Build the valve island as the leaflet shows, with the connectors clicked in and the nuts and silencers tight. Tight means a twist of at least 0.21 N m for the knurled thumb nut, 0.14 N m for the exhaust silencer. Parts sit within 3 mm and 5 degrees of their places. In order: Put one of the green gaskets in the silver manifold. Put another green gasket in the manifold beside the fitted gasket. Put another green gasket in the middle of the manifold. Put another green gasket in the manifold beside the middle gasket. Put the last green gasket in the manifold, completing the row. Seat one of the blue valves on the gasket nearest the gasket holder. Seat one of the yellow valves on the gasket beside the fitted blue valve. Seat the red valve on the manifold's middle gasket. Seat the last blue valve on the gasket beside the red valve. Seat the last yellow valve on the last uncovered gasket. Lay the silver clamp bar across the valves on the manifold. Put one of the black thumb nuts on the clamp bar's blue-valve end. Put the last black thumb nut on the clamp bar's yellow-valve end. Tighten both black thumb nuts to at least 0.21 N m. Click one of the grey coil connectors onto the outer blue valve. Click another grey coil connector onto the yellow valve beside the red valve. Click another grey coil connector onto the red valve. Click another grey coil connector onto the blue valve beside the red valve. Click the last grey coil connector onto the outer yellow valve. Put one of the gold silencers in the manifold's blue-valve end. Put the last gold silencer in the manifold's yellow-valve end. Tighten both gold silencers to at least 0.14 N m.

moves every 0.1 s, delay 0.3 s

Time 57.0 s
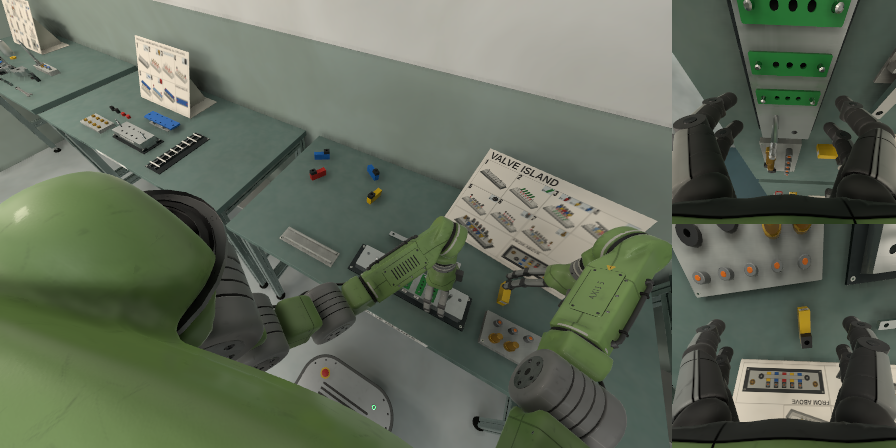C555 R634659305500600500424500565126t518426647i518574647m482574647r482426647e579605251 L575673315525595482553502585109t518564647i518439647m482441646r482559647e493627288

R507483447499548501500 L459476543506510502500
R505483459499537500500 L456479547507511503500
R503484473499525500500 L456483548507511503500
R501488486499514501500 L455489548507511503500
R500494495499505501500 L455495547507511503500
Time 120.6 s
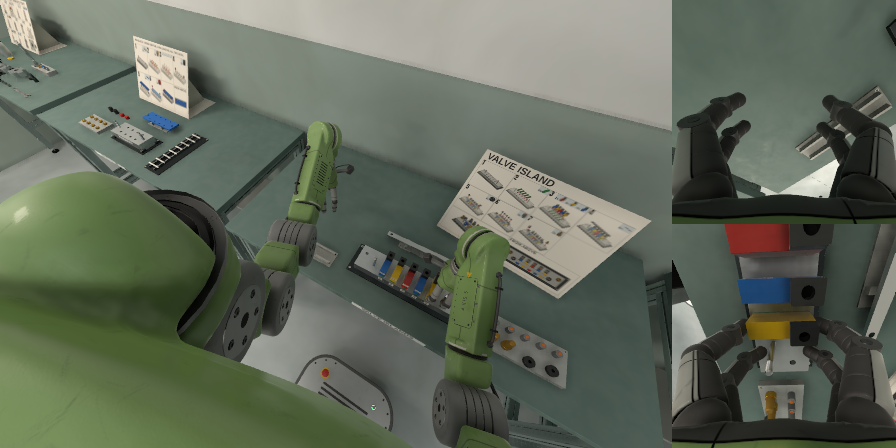C555 R576673317500600500553500585066t518456647i518538647m482531646r482471646e555631245 L491664398500600500516500401085t518550646i518449647m482450647r482550647e475617324

Rt500504500m500503500r500497500
Rt500504500i500493499m500503500
Rt500503500m500503500r500498500
Rt500503500i500495500
Rt500501500i500498500m500499500r500501500
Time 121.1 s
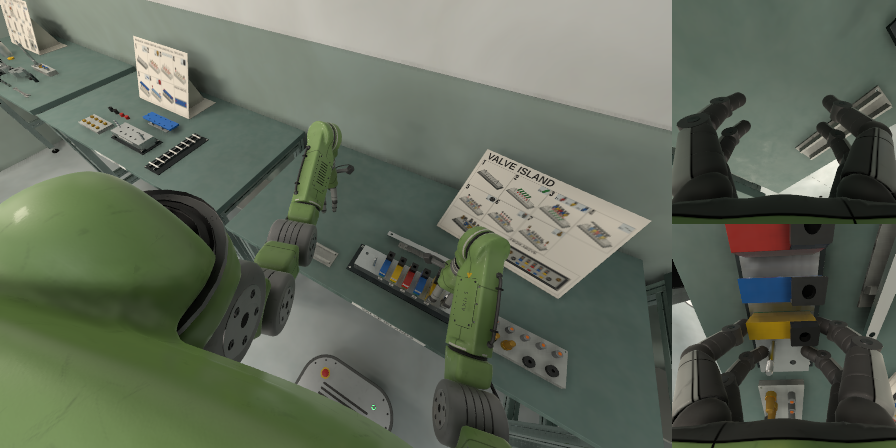C555 R576673317500600500553500585066t518457646i518539647m482529646r482472646e555631245 L491664398500600500516500401085t518550646i518449647m482450647r482550647e475617324

R501498498t500499500i500501500m500499500r500501500
Ri500501500m500499500r500499500
Rt500498500i500502500m500502500r500498500
R500499499t500497500i500502500m500503500r500497500
Rt500494500i500505500m500508500r500492500
Rt500491500i500510500m500518501r500482501
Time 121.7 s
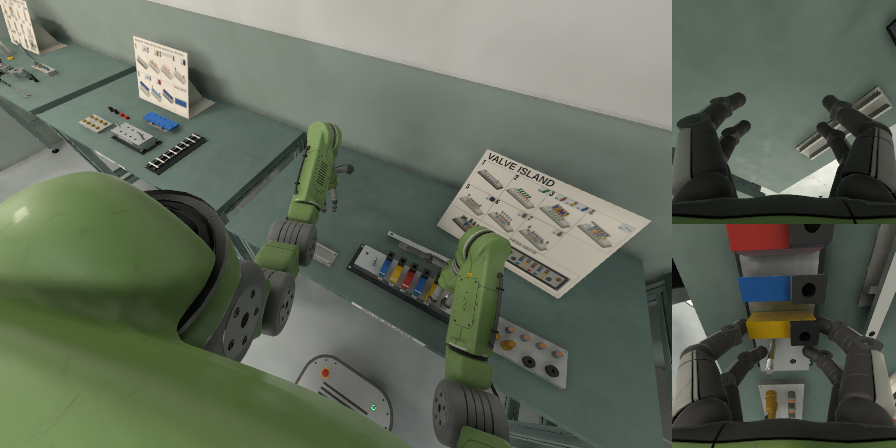C555 R576673316500600500553500585069t518455646i518540647m482530646r482471646e555631245 L491664398500600500516500401085t518550646i518449647m482450647r482550647e475617324

R500498499t500494500r500482501
R500492499t500498500m500512500
R500485499t500502500
R500475499t500503500
R500470498
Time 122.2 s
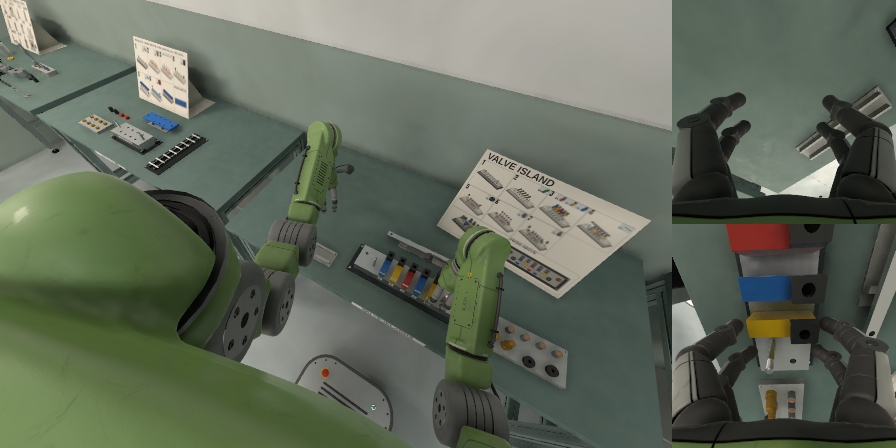C555 R576672316500600500553500585086t518446647i518549647m482546647r482455647e555631245 L491664398500600500516500401085t518550646i518449647m482450647r482550647e475617324

R500478498e501480503 Le500500501
R500491499
hold
hold
R500496506t500504500i500498500m500497500r500502500 L500499499
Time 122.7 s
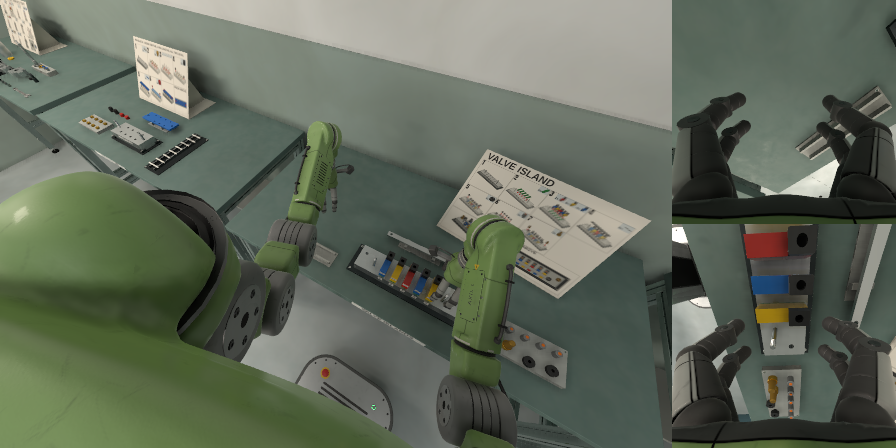C555 R576662316500600500553500585086t518449647i518551647m482550646r482450647e555625246 L491665398500600500516500401085t518550646i518449647m482450647r482550647e475617324

R499493514t500509500i500492500m500491500r500507500
R498494529t500512500i500488500m500487500r500511500
R498498542500499500500i500488500m500488500r500511500
R497501553t500505500i500488500m500489500r500511500e506484547 Le500500501
R496503558t500504500i500495500m500495500r500505500
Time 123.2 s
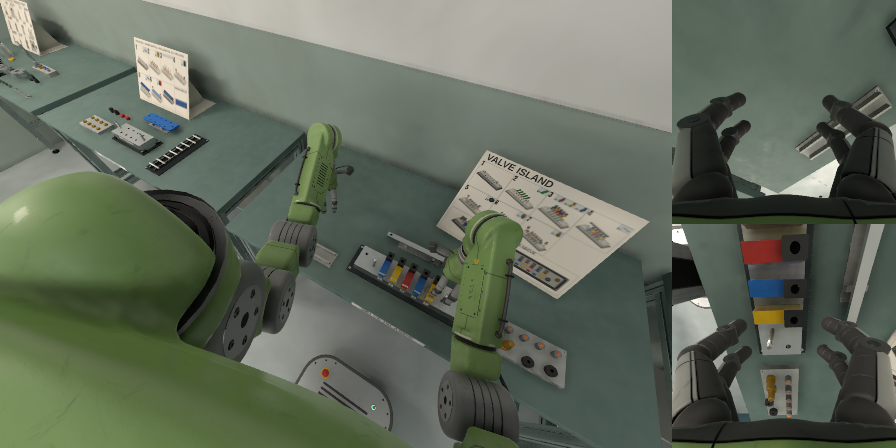C555 R576661320500600500553500585079t518453647i518548647m482547646r482452647e556623249 L491665398500600500516500401085t518550646i518449647m482450647r482550647e475618324

R496505556t500504500i500495500m500496500r500505500
R497508550t500505500r500504500
R498513536t500502500i500497499m500497500r500504499
R498516521t500507499i500489498m500489498r500511498
R499512509t500502500i500497500m500497500r500503500
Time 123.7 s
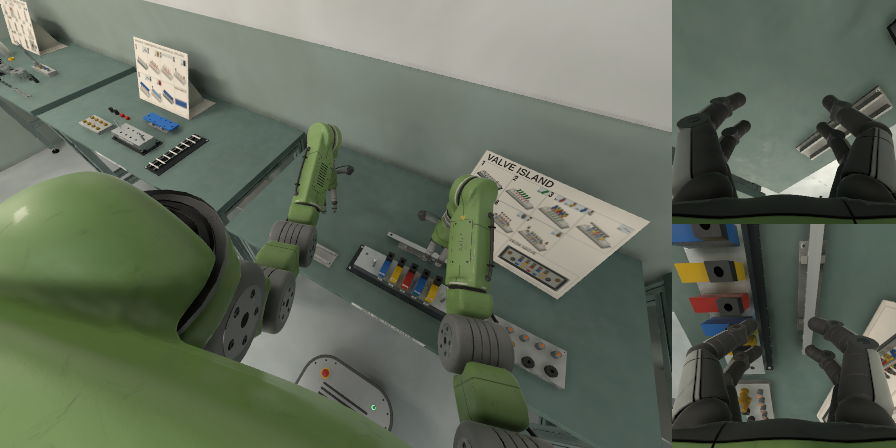C555 R574662346500600498552502585054t518464647i518534647m482534646r482465647e559615272 L491665398500600500516500401085t518550646i518449647m482450647r482550647e475618323

Ri500502500m500502500r500498500
Ri500505501m500505501
Rt500499500
R500502498501500500500t500503500i500497500m500497500r500503500
R499513498t500505500i500495500m500495500r500504500
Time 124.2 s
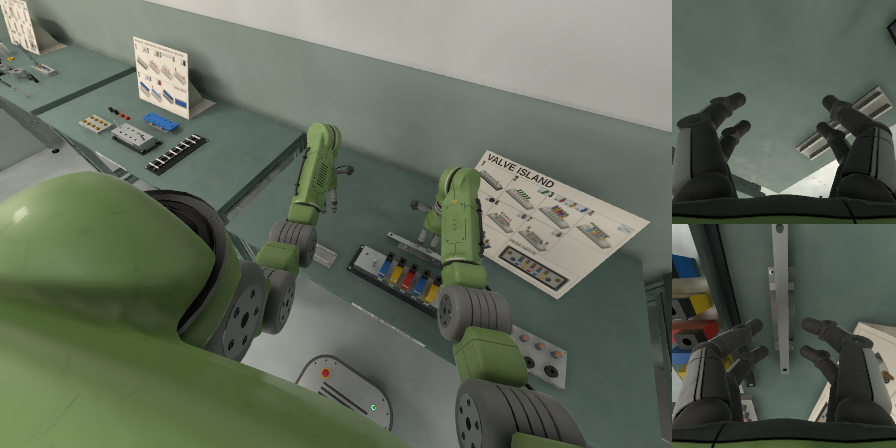C555 R573668357500600499552501585043t518469646i518529646m482528646r482471646e559610281 L491665397500600500516500401085t518550646i518449647m482450647r482550647e475618323

R498524498501500499500r500504500
R498529498t500505500i500495500m500495500r500504500
R499527498t500505500i500495500m500496500r500504500
R500520498t500505500i500495500m500496500r500504500
R500512499t500505500i500495500m500496500r500504500
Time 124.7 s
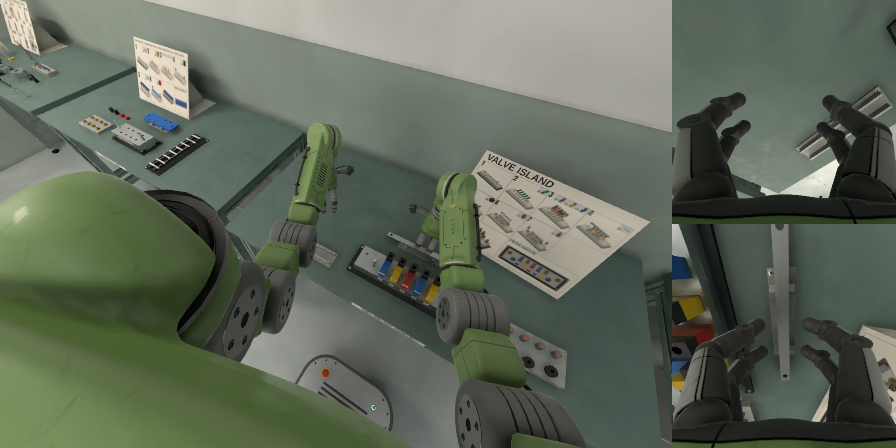C555 R573673357500600500552500585038t518473647i518527646m482527646r482472646e559612281 L491665397500600500516500401085t518550646i518449647m482450647r482550647e475618323

R500505499t500505500i500495500m500496500r500504500
R500501498t500505500i500495500m500496500r500504500
Rt500505500i500495500m500496500r500504500
Rt500505500i500495500m500496500r500504500
Rt499500500i500495500m500496500r500504500
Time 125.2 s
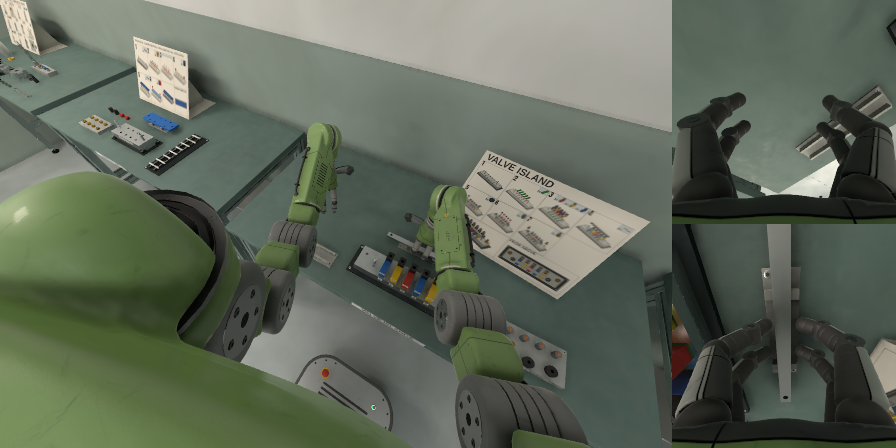C555 R573683357501600500552499585024t518481647i518520646m482521646r482478646e558614281 L491665397500600500516500401085t518550646i518449647m482450647r482550647e475618323

Rt500499500i500501500m500496500r500504500
Rm500496500r500504500
Ri500501499m500498500r500499500
Rt500507498i500489497m500492497r500508497
Rt500514494i500480492m500483492r500517492
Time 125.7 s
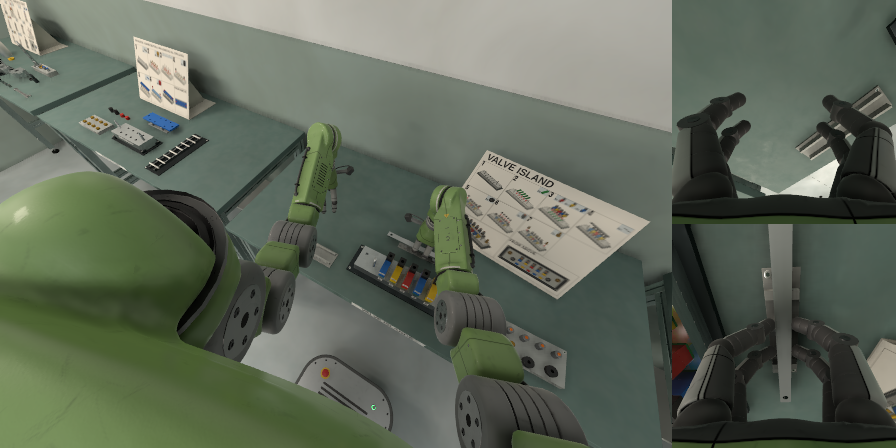C555 R573683357501600501552499585016t518483647i518516647m482516646r482483646e559614280 L491665397500600500516500401085t518550646i518449647m482450647r482550647e475618323

Rt500518492i500475489m500476488r500524489
hold
R500497498
R500487498
R499476497
R495466491
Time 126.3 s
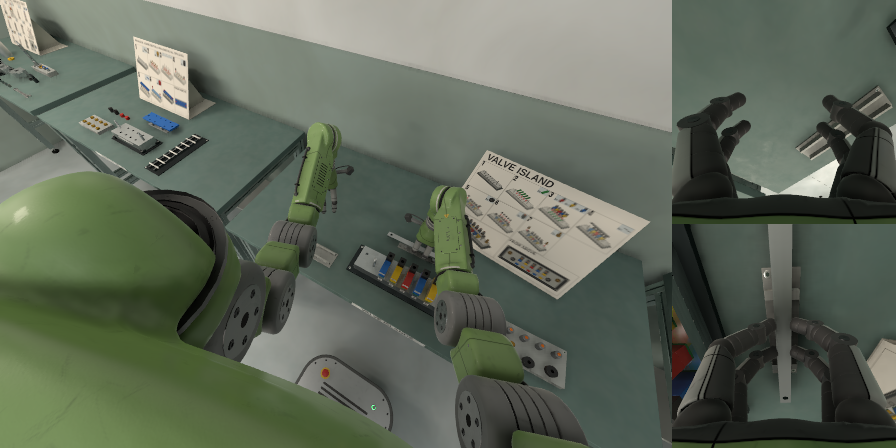C555 R573683357501600501552499585012t518485646i518514646m482514646r482485645e558614280 L491665397500600500516500401085t518550646i518449647m482450647r482550647e475618323

R491461482
R484461471
R478465461
R474478455
R474489453
